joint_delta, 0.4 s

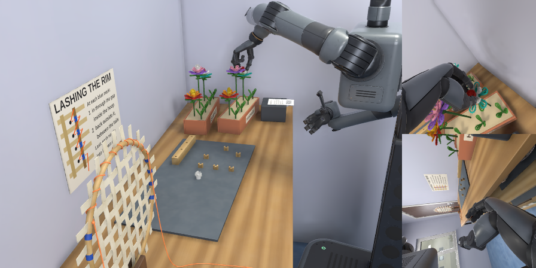R joints -43 15 -10 111 -75 83 -160, 217 -57 941, -34 83 44, 64 55 -53, 50, tips 17 13 124, 27 79 125, 6 80 125, -16 80 121. L joints 114 10 -95 54 -95 70 -103, 593 -199 1082, 1 -2 -100, -100 -10 -1, 20, tips 17 -30 124, 25 -67 125, 6 -65 125, -13 -41 62. Torso joints 682. Base. Camera -25 1328 1491, 45 -79 -41, -88 -47 -5

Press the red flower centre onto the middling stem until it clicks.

R500500500500500500500501t500499500i500500500m500500500r500500500 L510505508496507510489504t500503500i500500500m500500500r500500502
